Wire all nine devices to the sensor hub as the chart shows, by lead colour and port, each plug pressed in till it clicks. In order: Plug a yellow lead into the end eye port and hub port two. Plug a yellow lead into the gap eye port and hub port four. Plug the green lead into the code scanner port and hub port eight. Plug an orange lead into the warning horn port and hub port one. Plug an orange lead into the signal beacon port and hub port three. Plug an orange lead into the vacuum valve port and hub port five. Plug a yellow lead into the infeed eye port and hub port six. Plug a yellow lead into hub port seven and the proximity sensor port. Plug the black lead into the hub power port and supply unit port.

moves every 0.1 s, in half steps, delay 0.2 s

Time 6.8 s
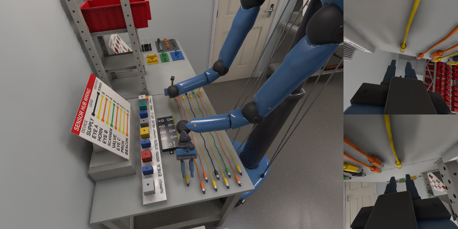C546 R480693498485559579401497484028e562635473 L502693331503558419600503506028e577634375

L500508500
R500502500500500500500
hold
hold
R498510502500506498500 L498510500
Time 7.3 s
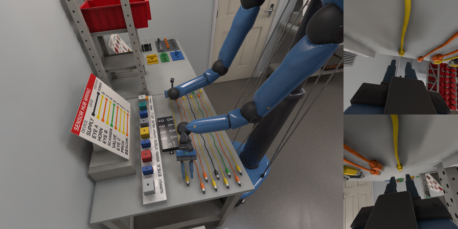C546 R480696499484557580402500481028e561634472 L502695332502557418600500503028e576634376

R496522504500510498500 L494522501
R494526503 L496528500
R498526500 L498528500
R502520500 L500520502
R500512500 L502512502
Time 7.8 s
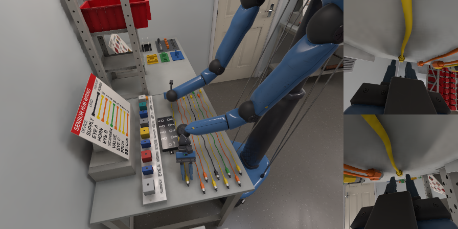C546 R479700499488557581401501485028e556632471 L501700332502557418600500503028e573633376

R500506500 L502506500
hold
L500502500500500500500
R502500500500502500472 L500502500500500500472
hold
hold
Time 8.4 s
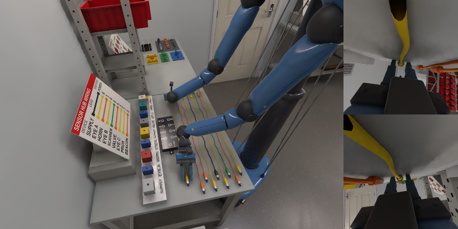C546 R479703499488557581401500485028e554631471 L501703332502557418600500503028e571632376

hold
hold
hold
L500500498500500500500
R500490500 L500492500
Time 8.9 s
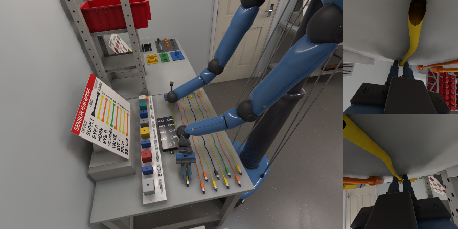C546 R479703499489557581401500486016e554631471 L501703332502557418600500503016e571632376

R500476500 L500478502
R498460498496502504500 L500460504503498506500
R498444498493504509500 L498444504503494510500
R500430496489508515500 L498428504506490518500
R496420496486512521500 L497418506508488525500
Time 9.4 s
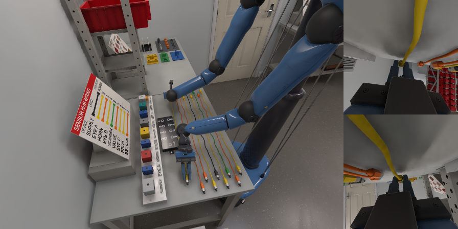C546 R479698499488558580401499487016e557633472 L501698332502558419600502503016e574633376

R491416495482514526500 L495416507511486529500
R489416493482514526500 L493418507511486529500
R485420491482512526500 L493420507511486529500
R481426492480512526500 L491424507513486531500
R477432492478512526500 L491432507513486531500
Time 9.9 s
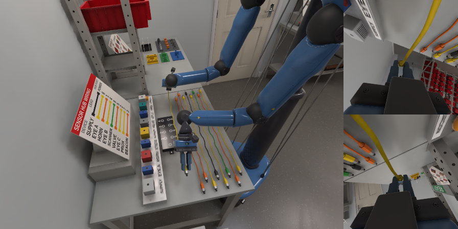C546 R477676497483567572403478499016e564635474 L500676334496565424596524516016e582636375

R475436490478512524500 L491436507513486529500
R471442489478512524500 L491442509515488529500
R469448489478512524500 L489448509517488531500
R465454487478510524500 L491456509517488531500
R463460485476510524500 L491460511517488529500
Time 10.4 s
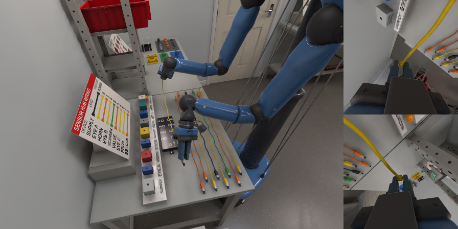C546 R471658494474576560412456516016e561635475 L497657337485572432582547532016e583636375

R460466484476510524500 L491466513517488529500
R458470482476510522500 L489470517519490528500
R456474480474510520500 L490476521520490526500
R456480478474510520500 L488480523520490526500
R457484472474510520500 L486484527520490526500
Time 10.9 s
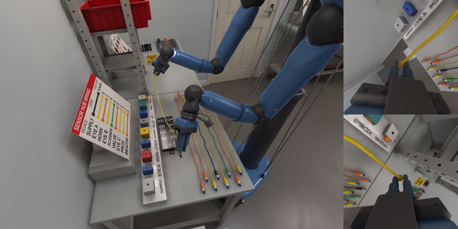C546 R460647490461580545426444536016e555632475 L495647340471576442562561549016e584636374

R459488470472510519500 L487488533522488526500
R461490465472510519500 L488492541524488524500
R466496461471510517500 L488494549526490524500
R470498455471510515500 L485498562526488522500
R475500450469510513500 L484502572526488520500
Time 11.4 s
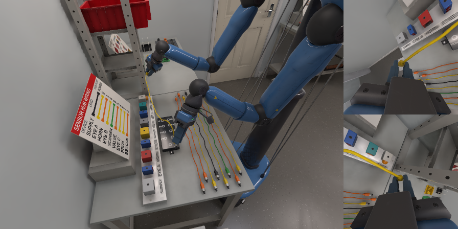C546 R448643482450582528441444558016e549629475 L491643349457578455540561568016e585637375

R483506445469512511500 L483506580528488518500
R491508441471512509500 L484510588530486517500
R496512436470512507500 L483516596530486515500
R502518434470514505500 L483522600529486513500
R504522435470516503500 L485530598531484511500
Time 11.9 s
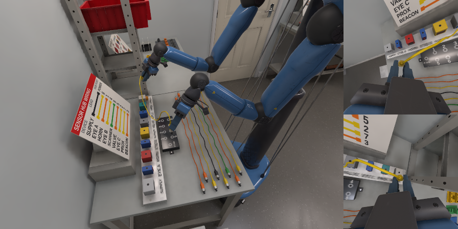C546 R442644467443581511454458578016e547629474 L486644369447579469520547586016e587637377

R507526439472516501500 L487538596531482507500
R509534445474516498500 L486550588531482505500
R508540451474518496500 L487562576531480505500
R506548459474520496500 L489574559529478505500
R507556471476520496500 L494584545526480504500
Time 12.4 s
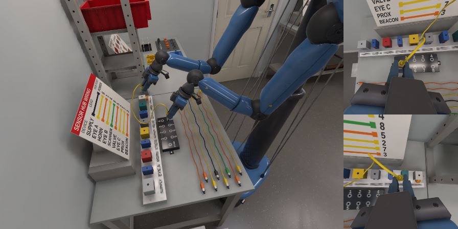C546 R443651450442582497469481593016e550630471 L482654396444581483501522598016e585636382

R506564481482514498500 L497592528520484502500
R503566490490508499500 L499592514512490503500
R502562496 L501578506
R502554498 L500564500
R498542498 L496548498
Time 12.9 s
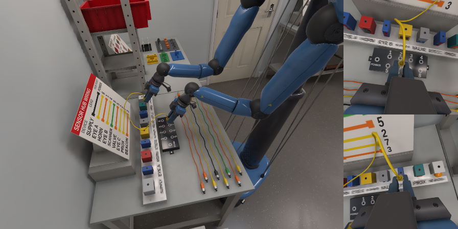C546 R444667443444582490483500599016e553631470 L480677407443582490484501599016e587637383

R490532499 L490534497
R480518498 L480518496
R471506495 L471506495
R473500494 L473500494
R480498498 L480500496
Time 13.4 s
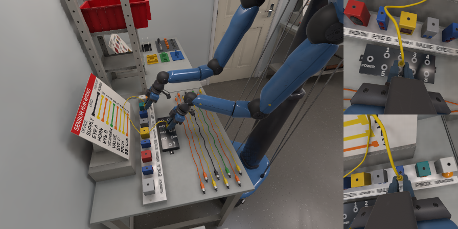C546 R442679442444582490483500599016e552630470 L477690407443582490484500599016e585636383

R490498499 L490498497
hold
hold
hold
hold
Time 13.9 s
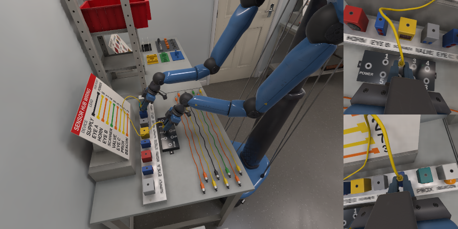C546 R437679441444582490483500599016e547628469 L473690406443582490484500599016e581635384

R500504500 L500504502500500498500
R500508498500502502500 L500508502
R500508498 L498510502
R502508500 L500510500
R502512500 L502512500
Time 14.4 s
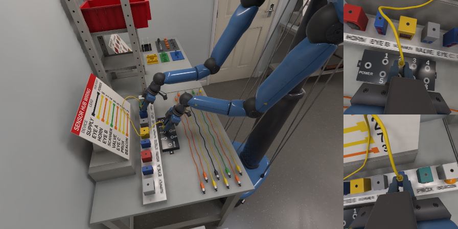C546 R438680441443582491484500599016e548628469 L473691406444582490484500599016e581635384

R502518500 L502516500
R500520500 L502520502
R500524500 L502526502502500498500
R500526500 L502528502
R500530500 L500530500
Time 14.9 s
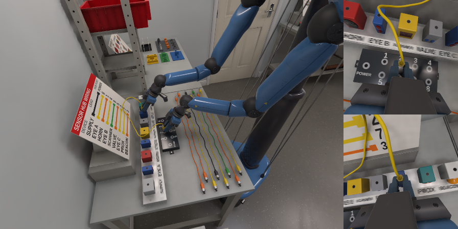C546 R438682441442581491484500599016e548628469 L473693406443581490484501599016e580634384

L500526500501500494500
R500520500 L502520502
R500510500 L502512502
R500502500 L502502502
R500500500 L502500502
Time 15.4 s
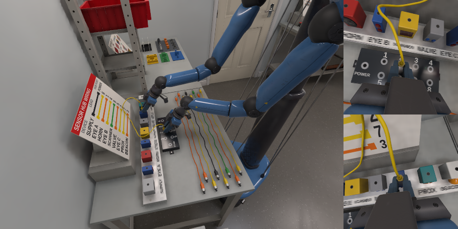C546 R438684441441580491484500599016e548628469 L473695406442581490483500599016e580634384

hold
hold
R502500500500500500512 L502500502500500498512
hold
hold
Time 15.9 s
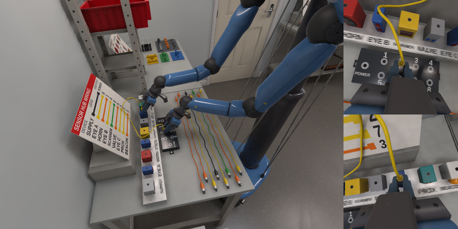C546 R438684441443582491484500599016e548628469 L473695406443582490483500599016e580635384

R500498500
hold
L500500500
R502494500 L500496500
R504486502 L504486500
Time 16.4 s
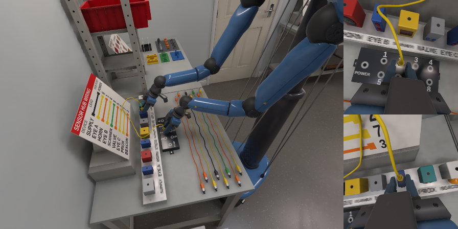C546 R438684441443582491484500599028e548628469 L473695407444582490483500599028e580634384

R508472501 L508472501
R512456503 L512454503
R516444503 L514436503
R516434503502498500500 L516422503498502500500
R516434505510490499500 L516418499492508497500
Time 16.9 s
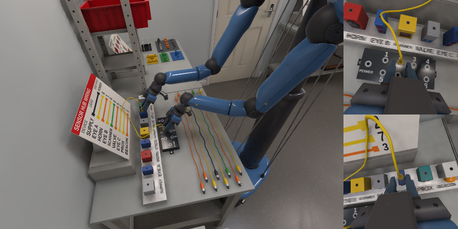C546 R439678441443582491484500599028e550629469 L474689407444582490483500599028e582635384

R517444507520482498500 L516422495483518493500
R517456511526478498500 L517430488477522490500
R521464514528478497500 L520438480473522488500
R530470521530480495500 L525446470471522487500
R539474529530480495500 L534454459473520486500
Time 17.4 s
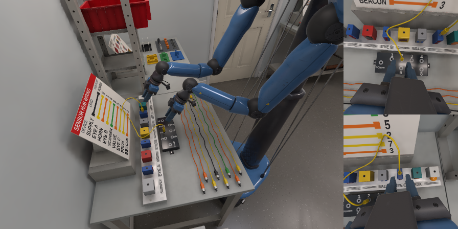C546 R444661443444583495472488595028e551630469 L479668406446583488495512599028e583636384

R547480534530480495500 L541464444473518486500
R556486539530482493500 L548474433472518484500
R560490545531484491500 L553482425472518482500
R565496548531484489500 L557490419472516480500
R567500550531484489500 L559498414474514478500
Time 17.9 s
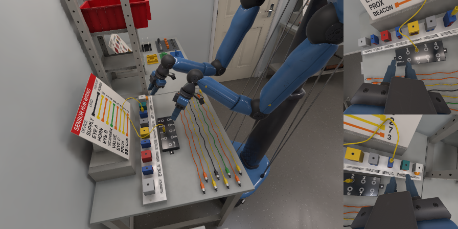C546 R456655452448585508454464581028e558633470 L489656393454585476517536592028e586636382

R567504550531486487500 L557502417474514476500
R567508548531486485500 L557506419474514476500
R564512546529486485500 L557512419476514476500
R562516545529488483500 L555516423478514474500
R562520541530488481500 L552518429478514474500
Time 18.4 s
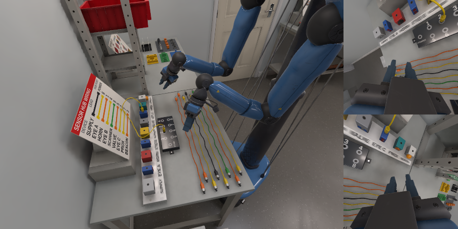C546 R474655465455585526438449560028e570637474 L505655371466586461539550577028e596638377

R558522537528488481500 L548522433477512472500
R553524535526488480500 L544524436479512472500
R549528532526488480500 L543526442481512472500
R547530530528488479500 L539528446481512472500
R543530528526488478500 L536530451481514472500
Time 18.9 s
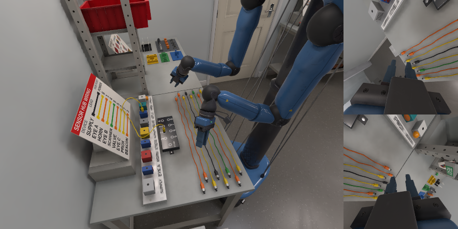C546 R490661476465583544423448537028e581639478 L519661351482583448561551560028e605639374

R539532527524486478500 L532532453481514472500
R534534525524486478500 L528534457483512471500
R530536523524488476500 L525536462485512471500
R526540520524488476500 L523538466485514469500
R520542518524486476500 L519540470485514469500
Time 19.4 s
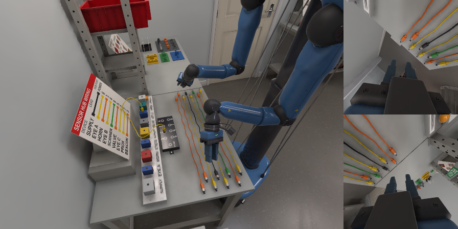C546 R502670484475576560410459514028e589639480 L529670338497576435581540543028e610639374

R514542519522486476500 L514542473485514471500
R510542517522486476500 L510542477487514471500
R507544513520486476500 L508544481487514471500
R503546510520486476500 L505546486489516471500
R501544508518486478500 L503544490492514475500
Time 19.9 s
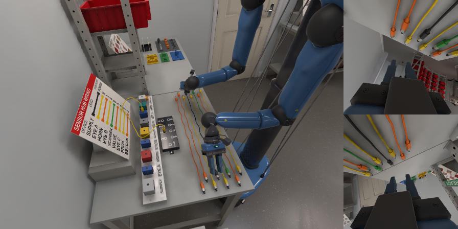C546 R507681490483566573402481495028e589639481 L534681329508566425594519527028e609639374

R501538506513490485500 L499538492492510483500
R500532504507494491500 L500532496495506488500
R500528502 L502528500
R500518500 L502518500
hold
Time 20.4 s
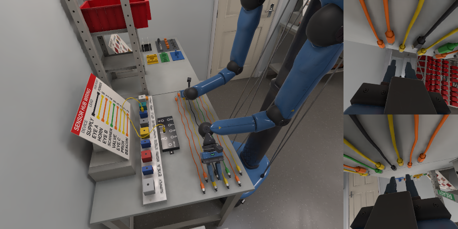C546 R507693492486557581401499483028e585639479 L534693326513557419599500516028e604639374

hold
R500500500
R500500500500500498500
hold
hold
R494512501500502500500 L496514496500502500500
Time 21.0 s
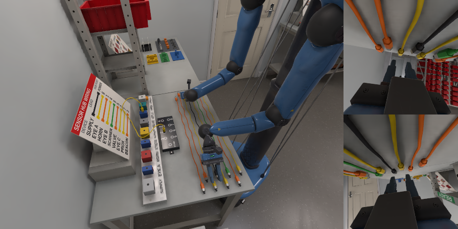C546 R507695492486557581402500483028e584639478 L535695326513557419599500516028e604639374

R488524499500504500500 L491526493500504500500
R490530499 L493530495
R496528498 L498528498
R502522500 L500522500
R502514500 L500514502
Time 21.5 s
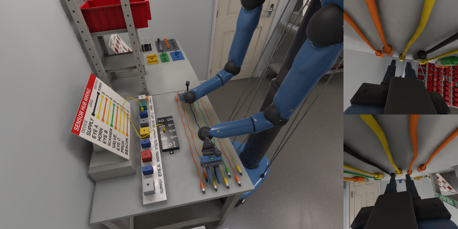C546 R505700492487557581401500485028e580639476 L533700325512557419599500514028e602639374

hold
R500502500
hold
R500502500500500500472 L502502500500500500472
hold
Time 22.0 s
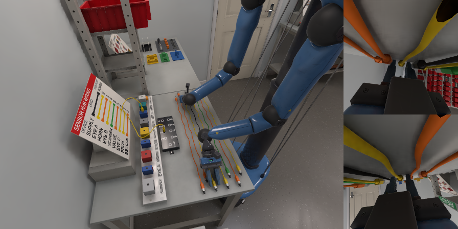C546 R506703492487557581401500484028e579638476 L533703325511557419599500514028e600639374

hold
hold
hold
hold
R498500500 L498500500
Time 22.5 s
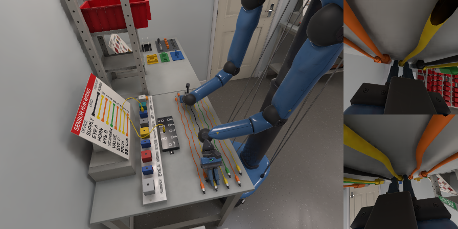C546 R506703492487557581401500484016e579638476 L534703326512557419599500514016e601639374

R498490500 L498492500
R498478498498502500500 L496478500
R496458496496504504500 L494458501502498504500
R494442497493504511500 L488440503503494512500
R489426495489508517500 L480426504506490520500
R481416492484512524500 L470416503508488525500
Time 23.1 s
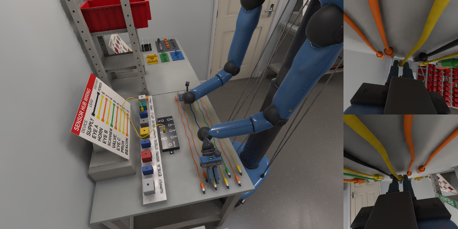C546 R505698491487558580401498486016e581639477 L532698326511558419599501514016e602639374

R473414490480514526500 L458414500511488529500
R467414489480514526500 L450416499511486531500
R463418487480514526500 L444420499511486533500
R463424487480512526500 L440424499513486533500
R463430487478512526500 L440430499513488531500
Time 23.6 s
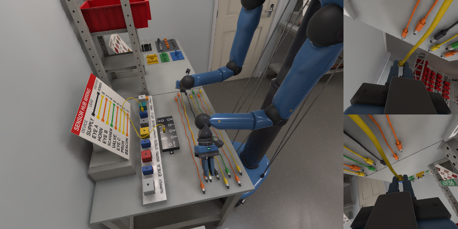C546 R499675489482568571403476498016e583639478 L523675326504567426594524526016e601639374

R465436487476512526500 L440436499513488531500
R465442487476512526500 L438442500515488533500
R465450487478512526500 L436448500515488533500
R465456485476512524500 L434456502515488531500
R466462483474510524500 L432462504517490531500
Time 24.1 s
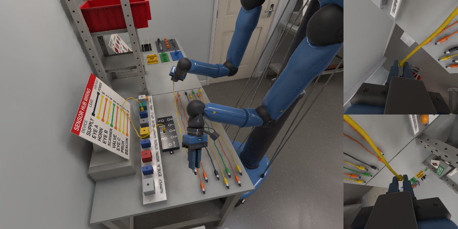C546 R489656485472576558413454517016e576638476 L506657326490575435578546542016e587637372

R468466483474510524500 L432468506519490530500
R472472480474510522500 L434472508519490530500
R474478478472510523500 L437478512519490530500
R474480474472510523500 L437482516521490528500
R475484470472510519500 L438486520523490528500
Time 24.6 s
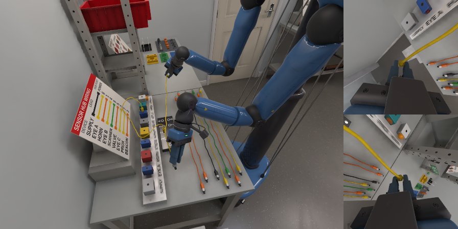C546 R480646480459581543428443539016e571637475 L487647327474580446557558558016e574633370

R479490466469510517500 L438488526523490528500
R484496459469512517500 L443494535524488526500
R488498451469512517500 L448498547526488524500
R493502442469512513500 L453502556526488522500
R498506436467512511500 L458504566528488520500
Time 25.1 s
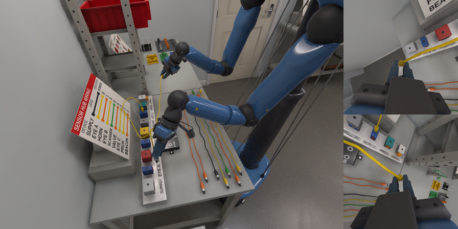C546 R473643471448582525444445562016e570637475 L470643334458581459534556576016e566630368

R500512432467512509500 L465510575530486517500
R503518427466514507500 L471514583530484517500
R507526425468516503500 L476520585530484515500
R511536425468516501500 L482526584529484511500
R512548431470518501500 L485534580531482509500
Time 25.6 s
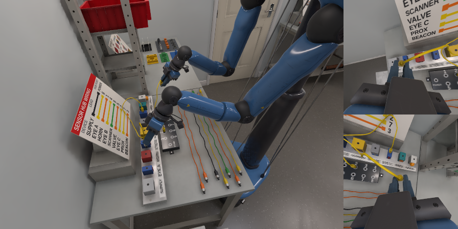C546 R473646453442581507458463583016e572637474 L459645353447581474514538592016e564628372

R511562439470520499500 L488542569531480507500
R508578451470520497500 L493550557529478505500
R507590463474520496500 L496560543526478504500
R506596475480516496500 L497568528520484502500
R503594488488510497500 L499568516512490503500
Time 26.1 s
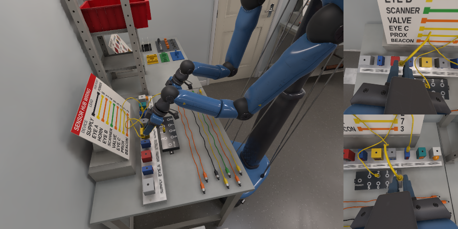C546 R475661435442581494475489596016e576638474 L454656373444582487493511599016e564629377

R502582496 L501564506
R502566500 L500556502
R498548500 L496544504500500500500
R490534499 L493532507
R478518498 L483516514
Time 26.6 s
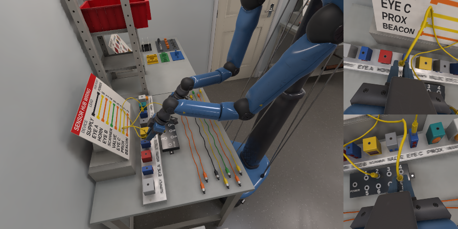C546 R476685431444582491483500599016e579638475 L454674377444582491484500599016e567630377

R472506497 L474504520
R472500497 L476500520
R480500498 L481500516
R490498499
L498496502
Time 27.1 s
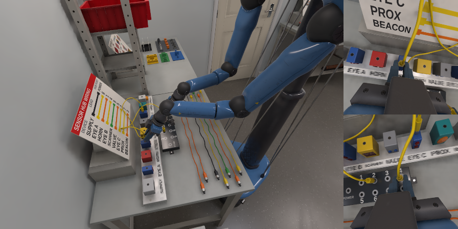C546 R470690430444582491483500599016e574637473 L449679381444582491484500599016e561627379

hold
hold
hold
R500504498498502500500 L500504500
R502510498 L500506498500498500500
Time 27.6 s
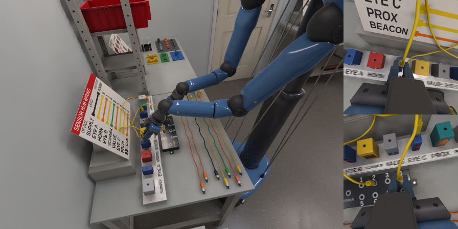C546 R469689430443582491483500599016e573637472 L448679382444582491484500599016e560626379

R502510500 L500508498
R500510500 L502508500
R500512500 L502512500
R500516500 L502516500
R500520500 L500520500
